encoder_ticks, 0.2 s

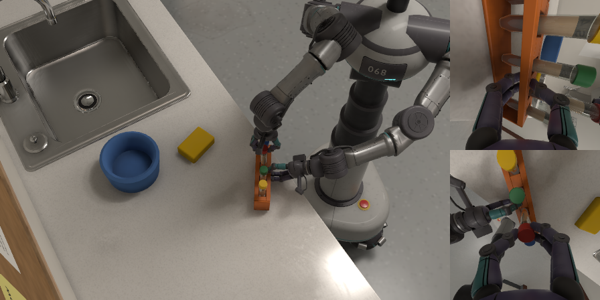R joints 134 -17 -38 87 -138 66 -130, 379 -245 136, 0 0 -100, 2 -100 0, 11, tips 0 -11 95, 8 11 96, -8 11 97. L joints 67 -15 99 43 114 28 -55, 395 -227 45, 16 -90 -41, 7 -40 91, 5, tips 0 10 95, 8 -6 97, -8 -6 97. Torso joints 363. Camera 1126 -137 1387, -49 -14 -86, -25 97 -1
3568,1854,1619,3032,474,2797,573,11,0,-11,95,8,11,96,-8,11,97,2814,1879,3169,2532,3340,2362,1424,5,0,10,95,8,-6,97,-8,-6,97,363

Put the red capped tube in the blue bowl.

3602,1868,1592,3011,454,2833,577,0,0,12,80,8,-9,87,-8,-9,87,2814,1876,3170,2528,3340,2364,1422,0,0,-13,81,8,16,83,-8,16,83,363
